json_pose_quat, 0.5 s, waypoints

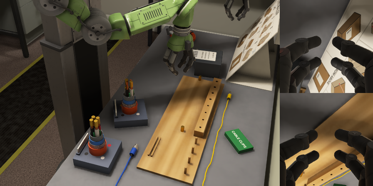R 322 90 937, -1 -1 -100, 45 90 -1, 24, tips 19 -20 147, 18 20 146, -18 20 146, -18 -20 146. L 354 574 978, 0 0 -100, 82 58 0, 15, tips 18 16 147, 18 -15 147, -18 -15 147, -18 15 147. Base. Camera 794 -866 1626, -45 66 -61, 83 56 0
{"right": {"position": [0.322, 0.090, 0.937], "rotation": [0.002, -0.229, -0.973, 0.007], "gripper": 0.024, "thumb": [0.019, -0.020, 0.147], "index": [0.018, 0.020, 0.146], "middle": [-0.018, 0.020, 0.146], "ring": [-0.018, -0.020, 0.146]}, "left": {"position": [0.354, 0.574, 0.978], "rotation": [0.001, -0.461, -0.888, 0.001], "gripper": 0.015, "thumb": [0.018, 0.016, 0.147], "index": [0.018, -0.015, 0.147], "middle": [-0.018, -0.015, 0.147], "ring": [-0.018, 0.015, 0.147]}, "base": [0.000, 0.000, 0.000]}

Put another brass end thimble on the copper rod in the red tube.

{"right": {"position": [0.371, 0.223, 0.866], "rotation": [0.003, -0.348, -0.937, 0.002], "index": [0.018, 0.021, 0.146], "middle": [-0.018, 0.019, 0.146]}, "left": {"rotation": [0.001, -0.461, -0.888, 0.002], "thumb": [0.018, 0.016, 0.146], "index": [0.018, -0.016, 0.147], "middle": [-0.018, -0.016, 0.147], "ring": [-0.018, 0.016, 0.147]}}
